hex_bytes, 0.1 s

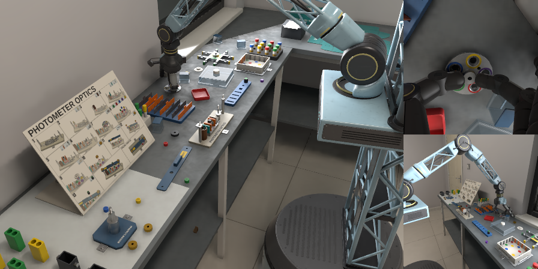R -147 868 1617, -4 99 13, -22 -14 97, 14, tips 0 -21 158, 30 103 172, 0 16 161, -30 106 171. Base. Camera 888, -1 58 82, 100 1 0

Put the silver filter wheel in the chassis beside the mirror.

801813779800800800FFF8008008008007F18048008008008007DE812800800800
